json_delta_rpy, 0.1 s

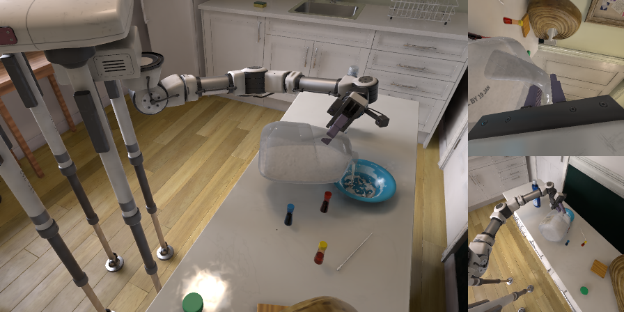R 681 -341 197, -76 -63 -15, 13 -37 92, 18. Camera 335 -873 623, 15 76 -63, 98 -21 -1

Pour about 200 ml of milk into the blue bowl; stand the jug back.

{"arm": {"position": {"x": 0.6, "y": -0.5, "z": 1.1}, "rotation": {"roll": 0.0, "pitch": 0.4, "yaw": 0.0}, "grip": 0.00}}
